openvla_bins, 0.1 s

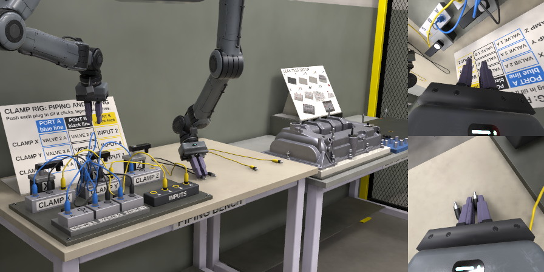R -9 135 1724, 32 83 -45, -88 9 -46, 13. L -364 -57 1599, -2 90 44, -100 -3 1, 20. Base. Camera 537, 2 -97 -22

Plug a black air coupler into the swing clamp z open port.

128 127 128 128 128 128 0 128 128 128 128 128 128 55 128 128 128
